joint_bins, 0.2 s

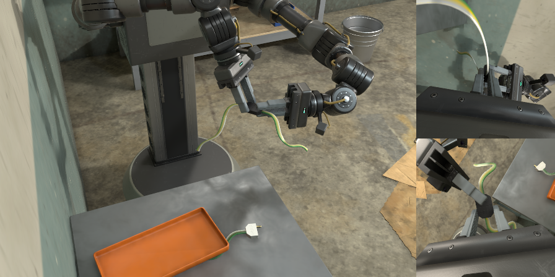R joints 115 4 -96 84 -70 8 -48, 592 39 165, 33 26 -91, 67 -74 4, 34. L joints 70 26 -53 64 -59 53 -51, 615 65 155, -17 -99 2, -2 3 100, 10. Torso joints 588. Camera 1428 -352 809, -73 25 -64, 34 94 -2

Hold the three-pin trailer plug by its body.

128 128 128 128 128 128 128 2 128 128 128 128 128 128 128 0 128
